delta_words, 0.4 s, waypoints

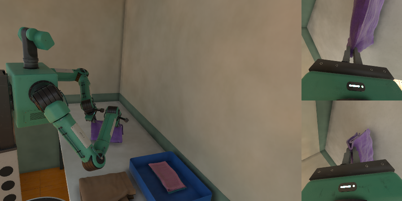R -168 713 1466, 12 75 65, -14 66 -74, 8. L -353 715 1504, 11 81 58, -16 59 -79, 11. Base. Camera 889, 3 32 95, 99 -11 0

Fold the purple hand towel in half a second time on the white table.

R right 3 down 5 away 11 tipnear 1 close 2 L right 1 down 4 away 10 tipaway 0 close 4 B500500500
